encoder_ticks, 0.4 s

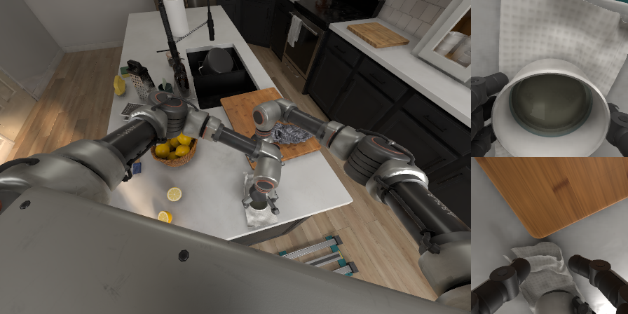R joints 67 2 -85 54 -105 87 -48, 545 26 84, -17 -3 -99, 18 -98 0, 34, tips 0 -27 144, 23 101 131, 0 25 146, -23 101 131. L joints 71 10 -109 94 -112 71 -142, 379 -9 38, 1 0 -100, -60 80 0, 87, tips 0 54 144, 23 -44 146, 0 -50 146, -23 -45 147. Torso joints 919. Base. Head 15 56. Camera 119 18 723, 54 14 -83, 26 -97 0
2807,2074,1081,2660,855,3038,1496,34,0,-27,144,23,101,131,0,25,146,-23,101,131,2857,2162,810,3119,777,2851,431,87,0,54,144,23,-44,146,0,-50,146,-23,-45,147,919,0,0,2048,2218,2686

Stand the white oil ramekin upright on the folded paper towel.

2807,2074,1081,2660,855,3038,1497,34,0,-26,144,23,103,128,0,25,147,-23,103,129,2857,2162,810,3119,777,2852,430,109,0,65,144,23,-61,147,0,-62,146,-23,-62,147,919,0,0,2048,2218,2686
